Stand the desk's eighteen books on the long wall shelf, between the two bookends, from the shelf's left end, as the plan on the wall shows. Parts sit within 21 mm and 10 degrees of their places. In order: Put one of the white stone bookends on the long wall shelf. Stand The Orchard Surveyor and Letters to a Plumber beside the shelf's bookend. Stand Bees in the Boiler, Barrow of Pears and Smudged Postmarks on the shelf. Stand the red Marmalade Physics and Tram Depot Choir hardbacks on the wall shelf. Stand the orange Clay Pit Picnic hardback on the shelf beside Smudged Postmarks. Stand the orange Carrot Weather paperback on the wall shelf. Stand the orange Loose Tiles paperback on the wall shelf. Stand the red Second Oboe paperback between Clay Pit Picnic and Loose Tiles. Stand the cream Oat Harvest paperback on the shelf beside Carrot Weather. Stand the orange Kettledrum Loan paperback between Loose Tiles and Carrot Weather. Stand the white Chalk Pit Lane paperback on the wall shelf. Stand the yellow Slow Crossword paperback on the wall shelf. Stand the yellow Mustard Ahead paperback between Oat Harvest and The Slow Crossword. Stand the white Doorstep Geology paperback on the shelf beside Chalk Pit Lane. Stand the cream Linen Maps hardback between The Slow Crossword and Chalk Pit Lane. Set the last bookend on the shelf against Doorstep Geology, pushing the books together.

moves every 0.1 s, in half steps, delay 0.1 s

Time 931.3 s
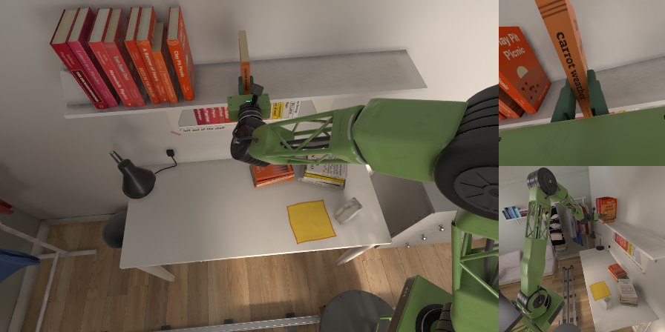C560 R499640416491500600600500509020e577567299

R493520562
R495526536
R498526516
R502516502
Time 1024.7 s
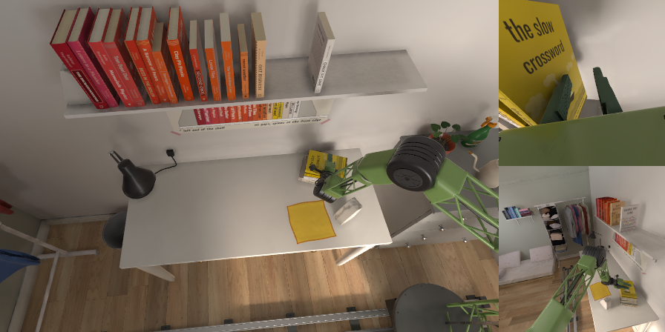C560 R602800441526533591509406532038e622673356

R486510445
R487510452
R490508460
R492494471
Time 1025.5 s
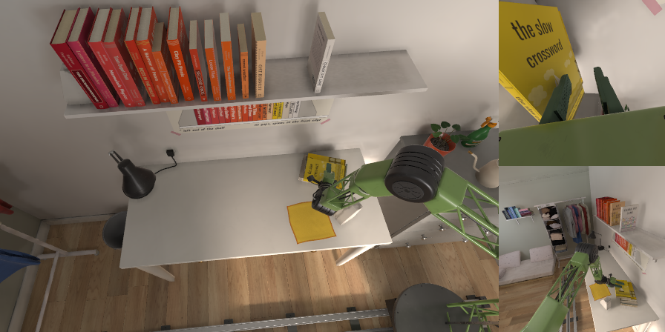C560 R597797425526532591509405531041e616668345

R478500424510500497500
R477502420512500498500
R480502426512500498500
R486502443508500497500
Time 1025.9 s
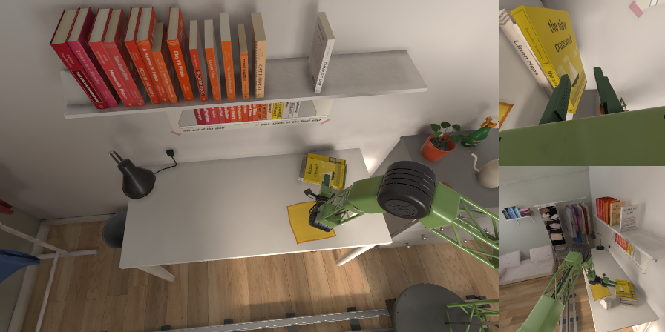C560 R593797409526525593507403524041e608670334

R491500462507502497500
R497500481
hold
R500500500
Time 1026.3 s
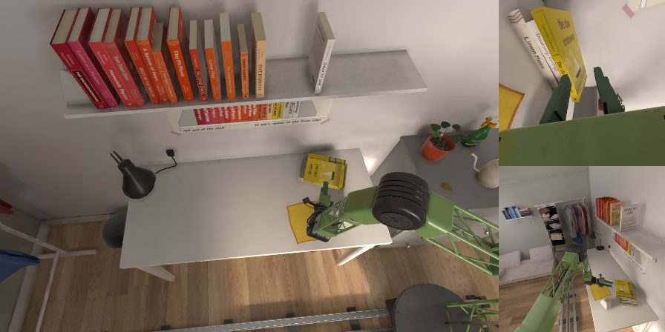C560 R591797402527520594505402520041e604673327

hold
hold
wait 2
R501518506506500499500
R502536512515500496500
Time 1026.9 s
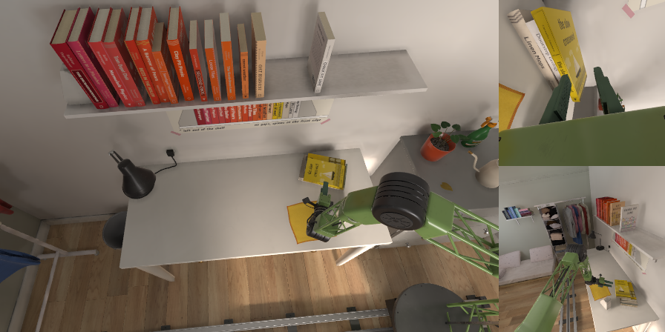C560 R591797402527520594505402520041e604673327

R501550518521500495500
R505550521521500495500
R508538529515500496500
R510522540508500497500
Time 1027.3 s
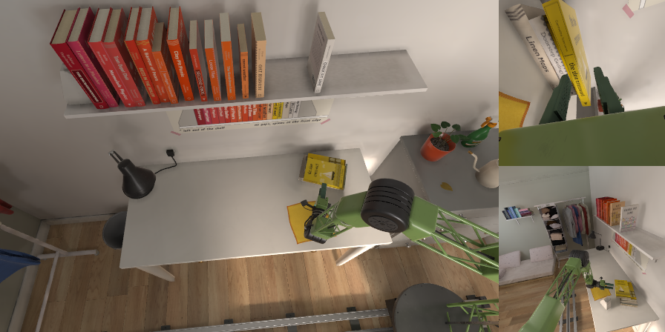C560 R592806405528507596502400507041e601690331

R515508549504500499500
R513502550
R512498546
R511500536
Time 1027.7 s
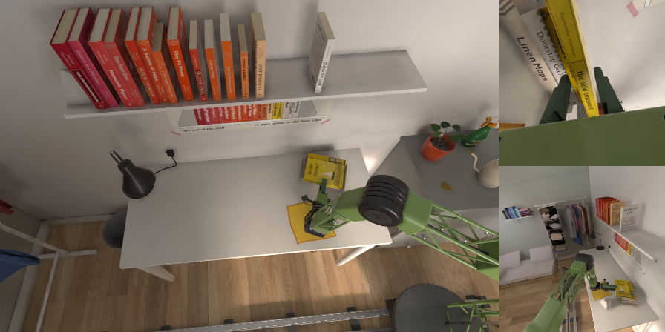C560 R594809415528503596501400503041e605696338

R505500521
R501500506
hold
R500500498500500500471
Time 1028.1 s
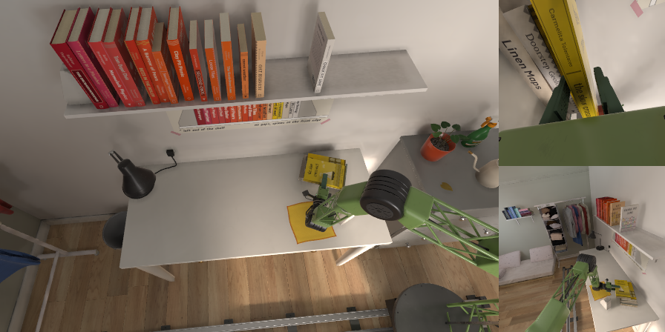C560 R596809420528503596501400503041e607696342

R500500500
R500500500
hold
hold
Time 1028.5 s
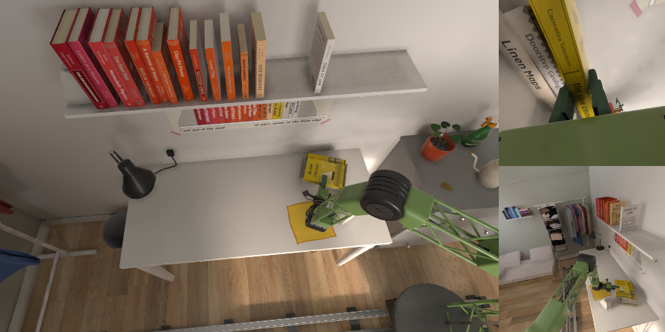C560 R596809420528503596501400502023e607696342

hold
hold
hold
R497482492
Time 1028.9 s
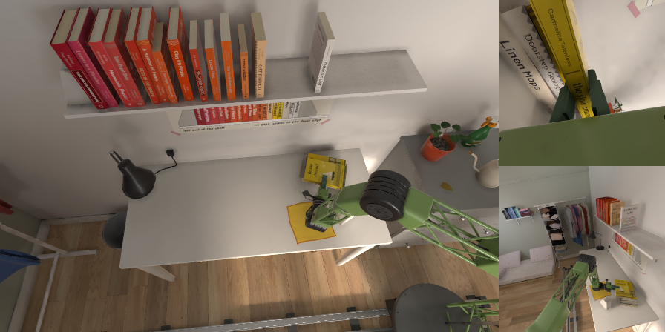C560 R596808420528501596500400501022e607697342

R494456485495498503500
R487424478501498510500
R479412475503498519500
R474404472503496525500
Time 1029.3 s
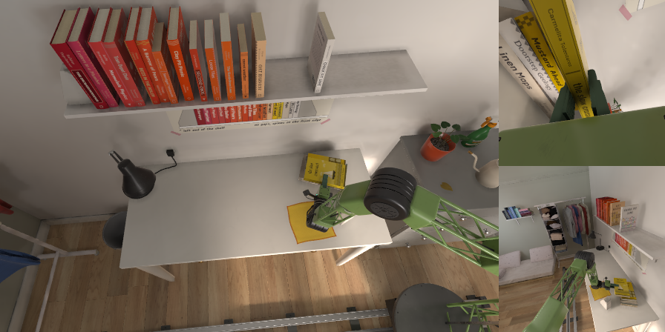C560 R594800417527504596504400503022e607687339

R472398470504496529500
R472400472505496533500
R471408474505494535500
R473414474505494535500
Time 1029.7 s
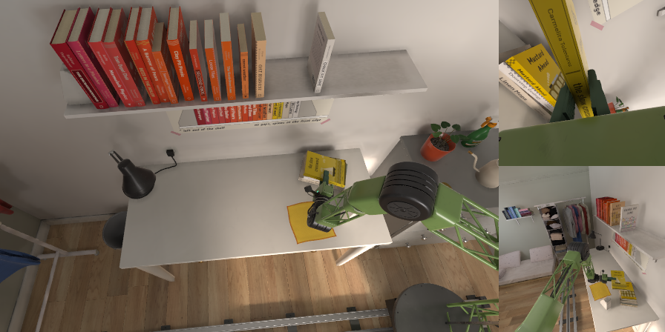C560 R588779411522507597526403501022e608665331

R475420476505494535500
R477422479505494535500
R479422479505494535500
R477422477505494535500
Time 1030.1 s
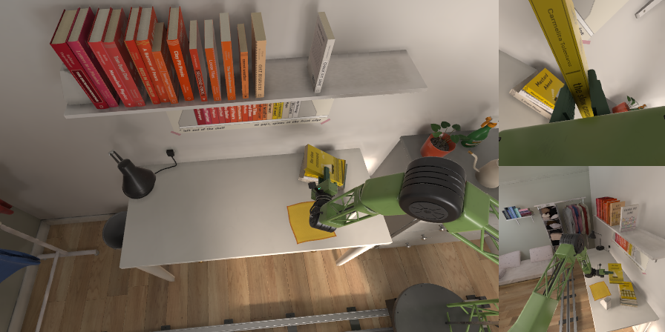C560 R583761406515509598551414500022e612648324

R475422476505494535500
R475422476505494537500
R477420477505494537500
R475418478505494535500
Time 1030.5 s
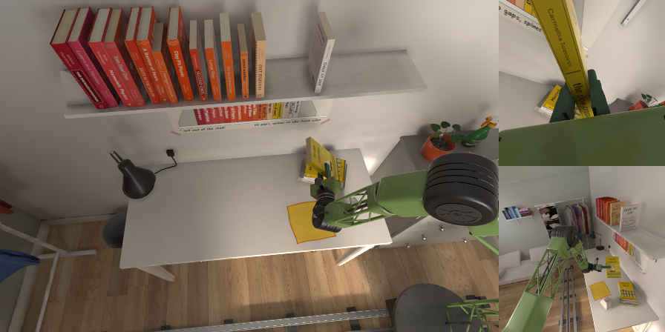C560 R577744401508509599573431500022e616634317

R473414478503494535500
R471406480503494535500
R468398481505494533500
R464396485506496531500
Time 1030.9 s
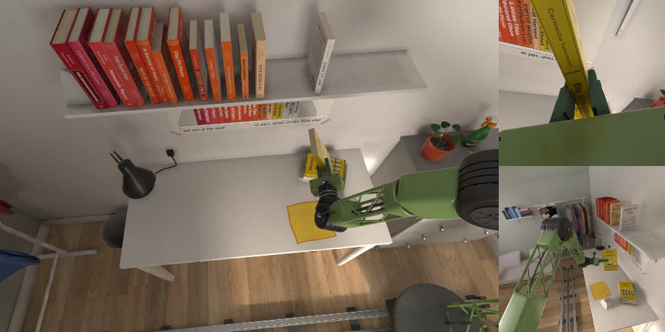C560 R571725396502508600588453502022e622620310

R462396486504496527500
R461396488503496523500
R461396490503496519500
R460396494504496515500
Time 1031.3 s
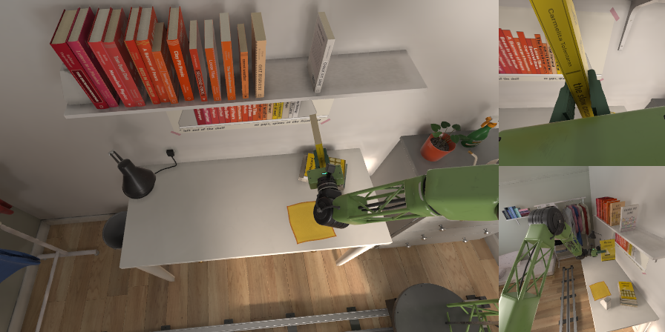C560 R563703393497505600596472504022e630607304

R460396498502498512500
R460396498502498512500
R460396498502498512500
R460396498502498512500
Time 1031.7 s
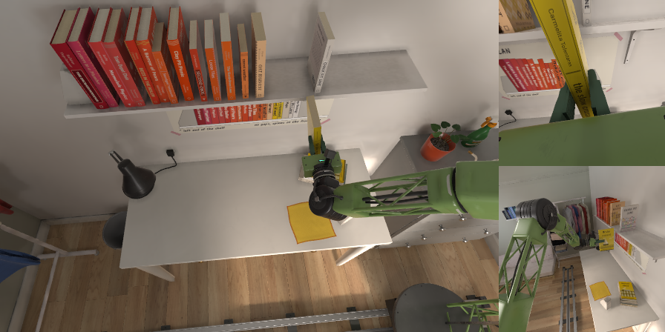C560 R554680392495504600598483505022e636599299

R460396498503496510500
R458396496505496511500
R458396496504498513500
R460400498502498512500
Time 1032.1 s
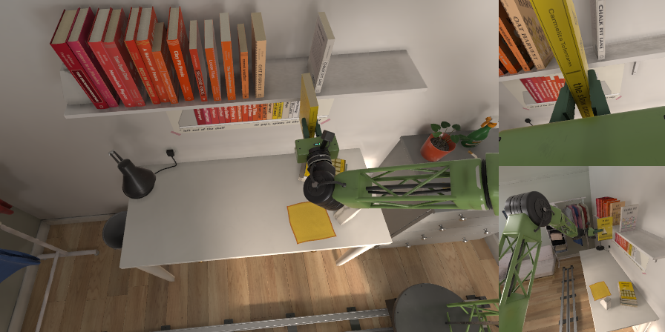C560 R545658392493502600599491507022e640593295

R464408499503498510500
R474426498503498507500
R482450499501498504500
R490474501
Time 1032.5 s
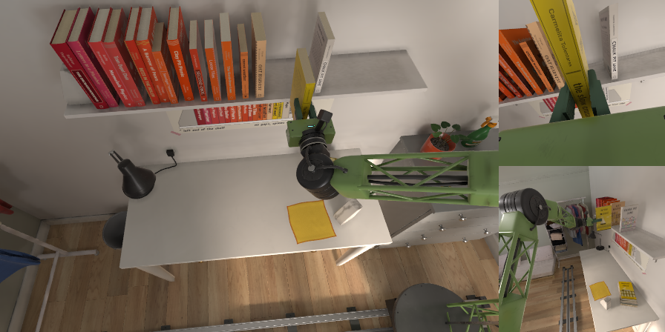C560 R537638392492501600600498508022e642591293

R498492500502500502500
hold
R500498500
hold
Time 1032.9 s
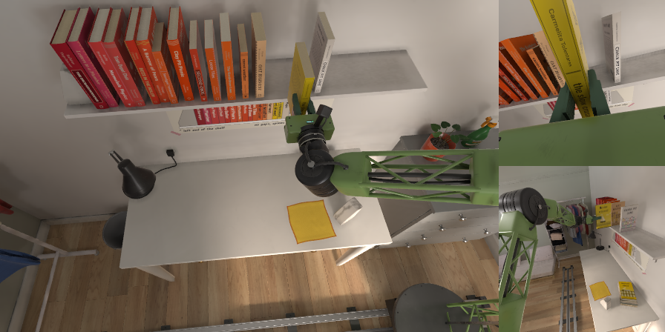C560 R536635392492500600600500508022e642591293

hold
hold
R499500520
R496502542
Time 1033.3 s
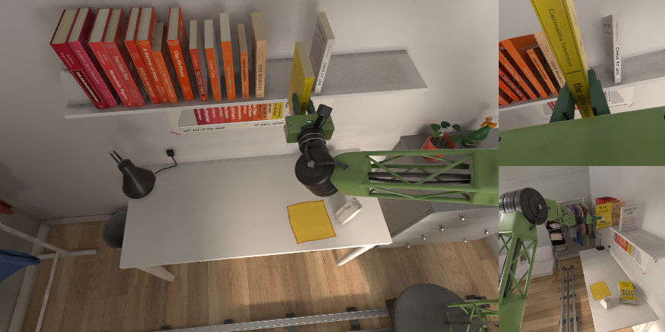C560 R536635392492500600600500508022e642591293

R492506568
R493506580
R492506588
R493506594
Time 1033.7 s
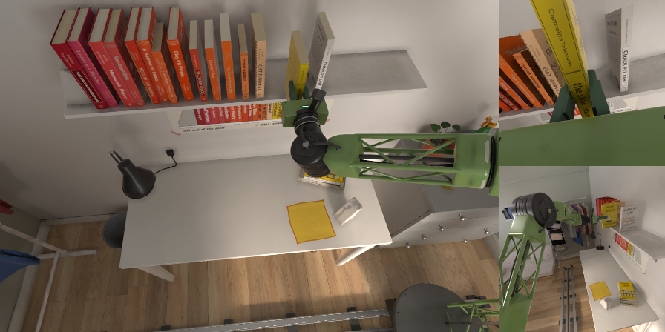C560 R535636407492500600600500508022e640595301

R491506594
R491508592
R493514578
R494520560
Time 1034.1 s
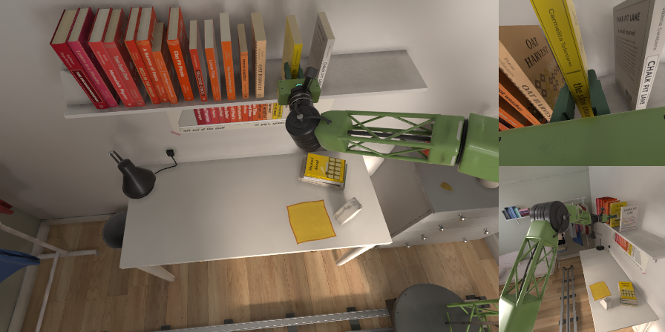C560 R533638428492501600600500508022e637603312

R497526534
R498524514
R499514504
hold
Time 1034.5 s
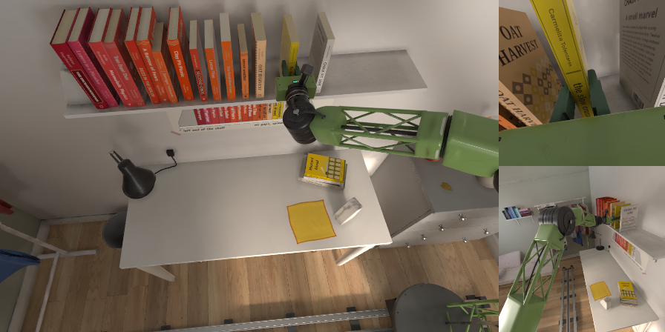C560 R532643434492500600600500508022e635609318

hold
R500506500500500500510
R500506500500500500508
R500502500
hold
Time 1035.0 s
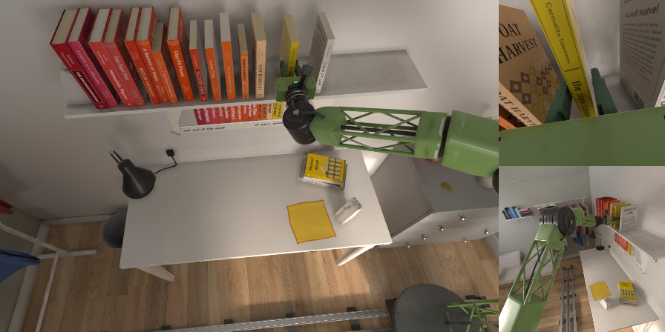C560 R532644434492500600600500508030e635609318

R500496500
R500498498
R503500478
R505498452
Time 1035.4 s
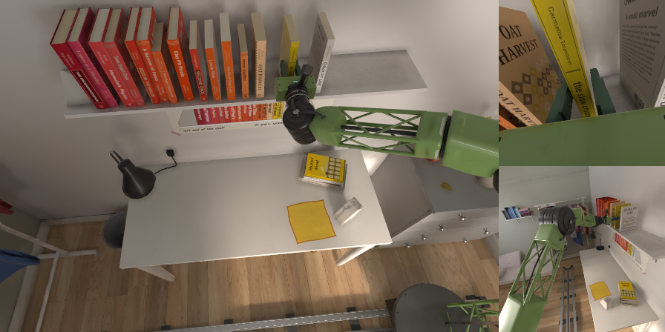C560 R533643434492500600600500508030e635609318

R506498428
R508502416
R511512423498500498500
R513526439499500496500
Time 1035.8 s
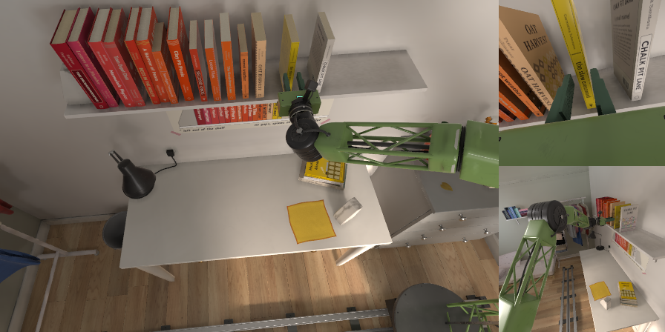C560 R534644418491500600600500509030e637603310

R519550468497502490500
R526574490494502485513
R532590501493502481500
R538596505491502477500
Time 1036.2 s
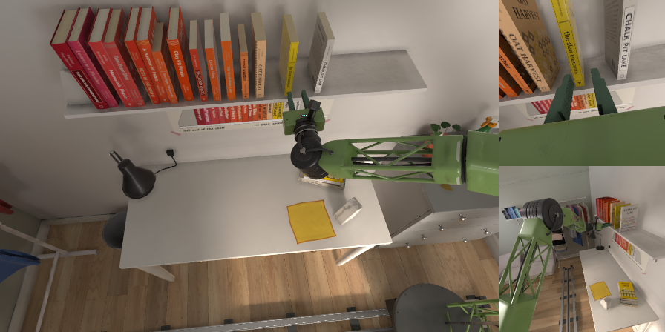C560 R539656412492504600599492508037e637600306

R540602506491502475500
R540604506491502475500
R540600506491502477500
R539600508491502477500
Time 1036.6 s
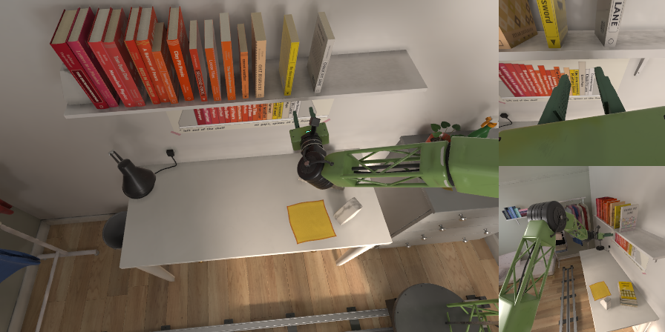C560 R547678412494511599596474508043e636603309

R541602508491502475500
R540602506491500475500
R540598504491500477500
R540600504491502477500
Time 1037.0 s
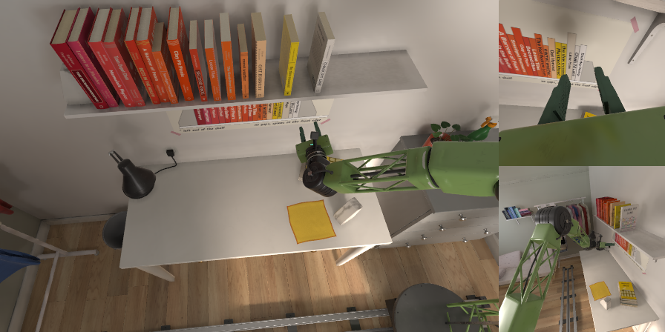C560 R556700414497518598590457510043e633608314

R540602506493502477500
R540600506493502477500
R542600506491502475500
R540598506491502475500
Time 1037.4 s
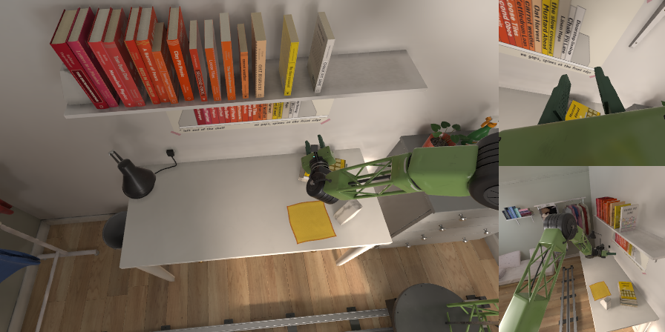C560 R565722415502523597581442512043e629617319

R542600504491502477500
R542600504491502477500
R542600506491502477500
R542602506491502475500
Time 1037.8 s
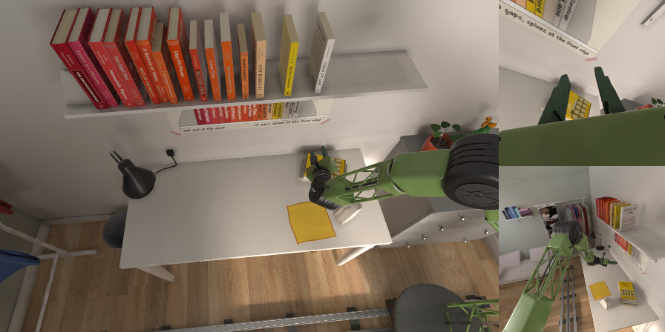C560 R574744416508528596569429515043e624627325

R542598504493502475500
R540598504493500477500
R540600504491500477500
R540598506491502477500
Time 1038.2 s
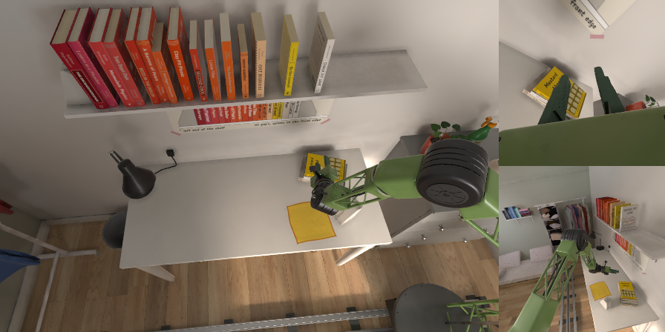C560 R583766417514532594555419519043e619641331

R538594503493502477500
R536586503493502479500
R530566504494500483500
R520544503495500489500
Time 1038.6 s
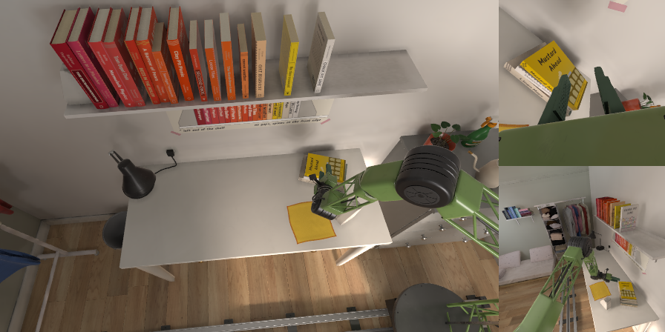C560 R591786417521534592541412523043e615656337

R510524499
hold
hold
hold
hold
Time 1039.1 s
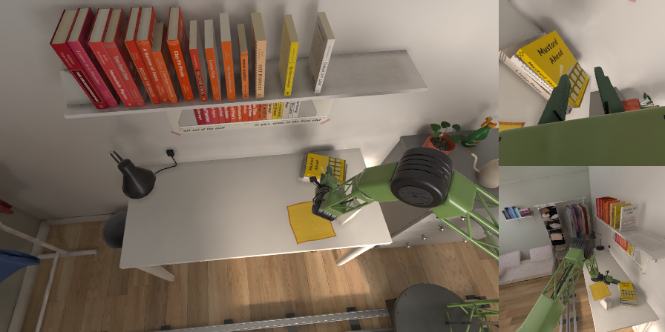C560 R593790418522535591538411525043e614660339

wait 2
R507510519499498492500
R514520542496494483500
R523534568495492477500
R527538579494490473500
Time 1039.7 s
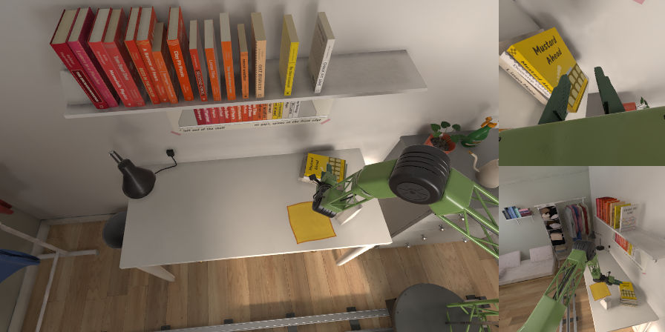C560 R595793424522534591530408527043e615663342

R527544579494490473500
R525546568495490477500
R514542544496492485500
R505534519497496492500
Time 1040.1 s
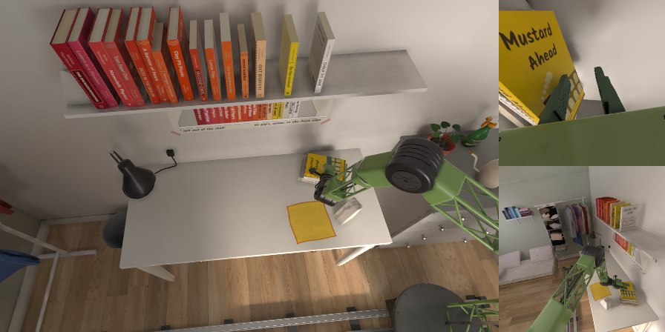C560 R601803439522534591510406533043e621673354

R499518492
R494512471
R490510454
R489510448
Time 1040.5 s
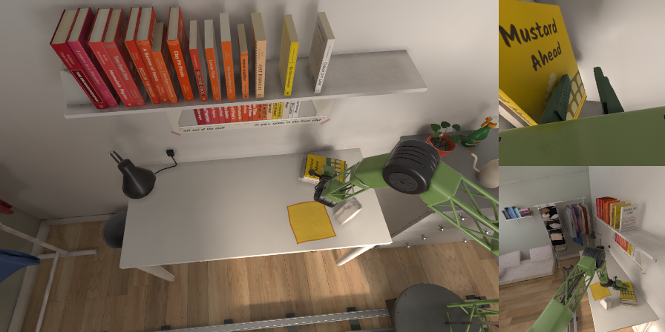C560 R601805438522533592508406532041e620676355

R490510456
R493508465
R494494473
R495482475498500502500
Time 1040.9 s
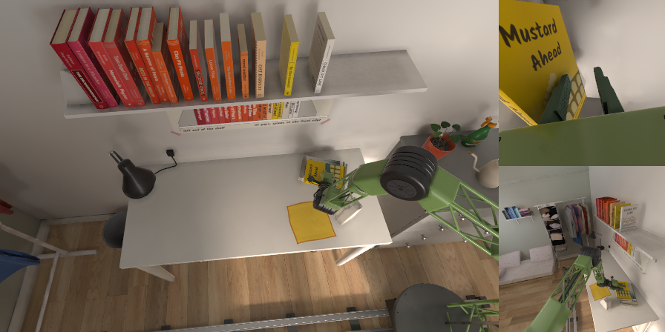C560 R599805430522533592507406532042e616675350

R494480469502500500500
R490486458506500499500
R485498437508500497500
R483500423510502497500
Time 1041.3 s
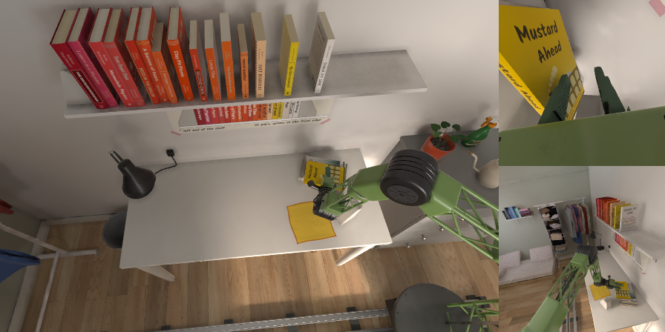C560 R597802422522531593507405530043e614672345

R481500421512502498500
R482502427512500498500
R488502442508500497500
R491502460506500499500
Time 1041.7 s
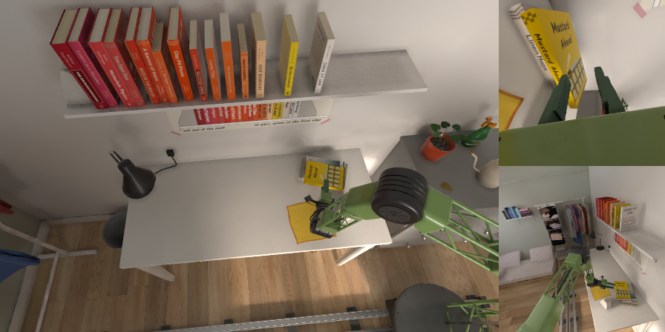C560 R593802405523522595505403522043e606676332

R497502481
R499502496
hold
hold
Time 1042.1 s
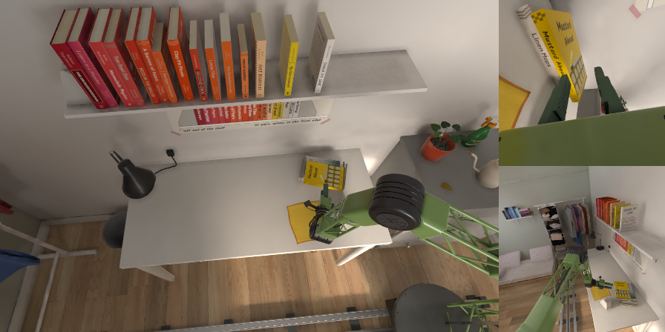C560 R592802401523520595505402520043e603677328

hold
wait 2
R501518504506500499500
R503538510515500496500
R504554517521500495500
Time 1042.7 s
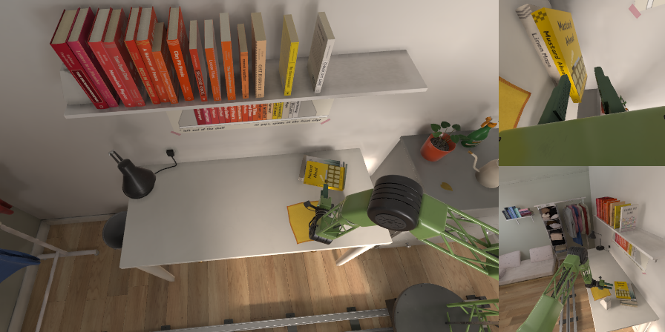C560 R592805402523517596504401517043e603680329

R505552521521500495500
R508538531517500496500
R510520540
R513508548
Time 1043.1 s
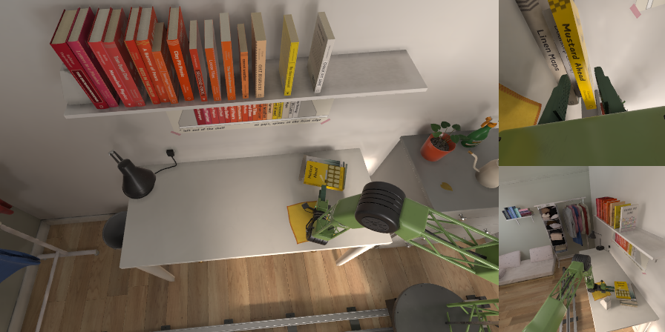C560 R593814408524504597501400503043e601698333

R511502550502498500500
R510500546
R507500535500500500500
R505498521
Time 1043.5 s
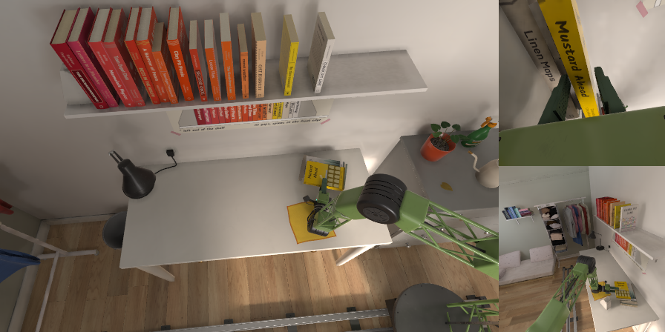C560 R596815418523503597501400502043e606701341

hold
R500500500
R500500498500500500471
hold
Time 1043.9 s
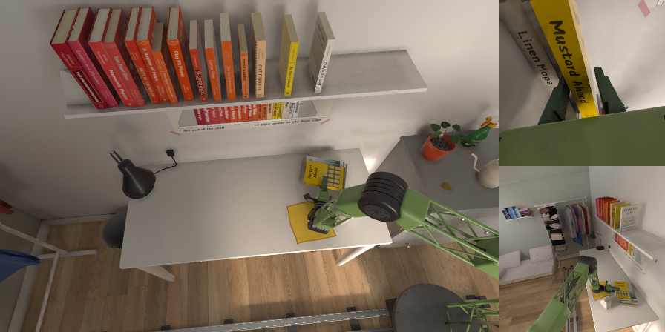C560 R596815420524503597501400503043e607701343

hold
hold
hold
hold
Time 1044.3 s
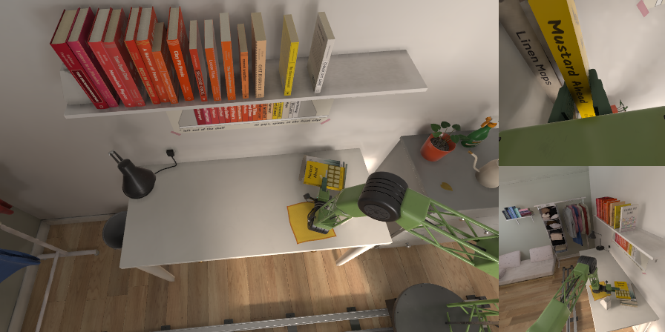C560 R597814420524502597501400502024e607701343

hold
hold
R497482493
R492456485495498503500
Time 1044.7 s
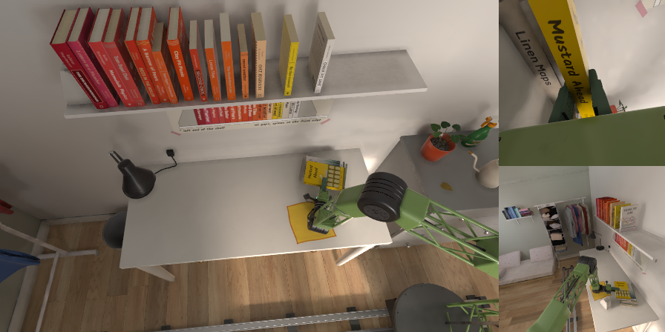C560 R597814420524501597500400501024e607702343

R481422477499498510500
R473408474502498516500
R467402473505498523500
R464398471504498527500
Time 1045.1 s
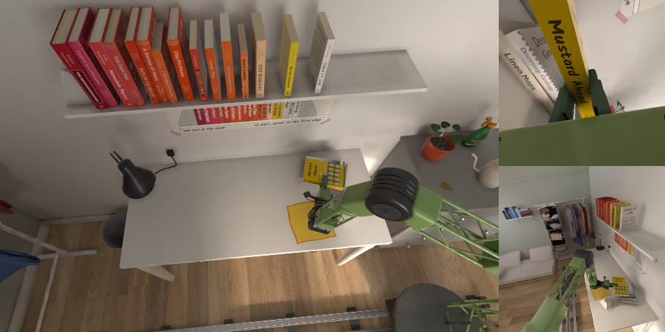C560 R592798415521505598510401503024e606686338

R462400472504496531500
R463400473503494535500
R465406475505494537500
R467410475505496537500
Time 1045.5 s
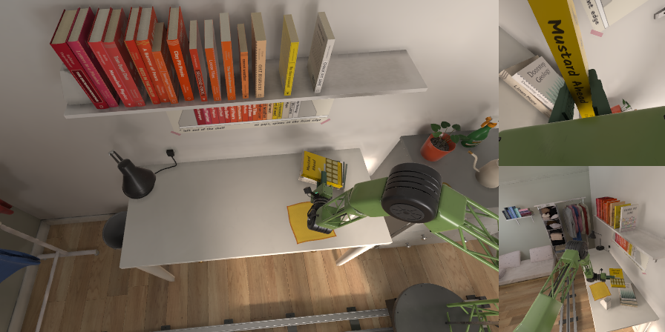C560 R584776409516508598534406501024e607665330

R467416477505496535500
R469414477505496535500
R467414475503494537500
R467414475503494537500
